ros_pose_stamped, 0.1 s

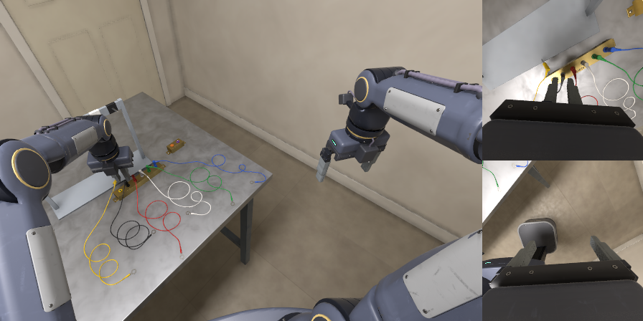R 366 -358 1069, 0 0 -100, 0 -100 0, 110. L 642 209 895, 11 0 -99, -4 -100 -1, 18. Camera 50 -21 1540, 65 -17 -74, -26 -97 0
right_pose: {position: {x: 0.3661, y: -0.3582, z: 1.0687}, orientation: {x: -1.000, y: 0.000, z: 0.001, w: 0.001}}
right_gripper: {position: 0.1100}
left_pose: {position: {x: 0.6420, y: 0.2091, z: 0.8946}, orientation: {x: -0.998, y: 0.020, z: -0.055, w: 0.002}}
left_gripper: {position: 0.0177}

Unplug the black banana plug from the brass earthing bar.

right_pose: {position: {x: 0.3660, y: -0.3581, z: 1.0688}, orientation: {x: -1.000, y: 0.000, z: 0.001, w: 0.001}}
left_pose: {position: {x: 0.6421, y: 0.2090, z: 0.8778}, orientation: {x: -0.998, y: 0.021, z: -0.052, w: -0.001}}
